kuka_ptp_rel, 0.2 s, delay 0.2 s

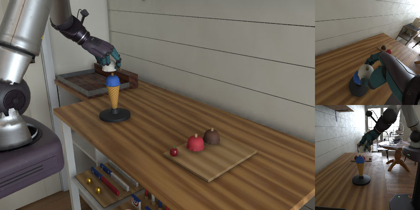R joints -7 29 44 101 108 -69 -25, 531 228 231, 42 21 -88, 44 -90 -1, 45, tips 15 17 124, 24 75 125, 7 78 125, -10 43 56, -22 42 51. Torso joints 684. Camera -143 -670 493, 68 64 -36, 69 -73 -1

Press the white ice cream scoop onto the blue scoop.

PTP_REL {A1 -0.25, A2 0.63, A3 -0.24, A4 -0.18, A5 -0.29, A6 -0.04, A7 0.09}
GRIP(29.6)
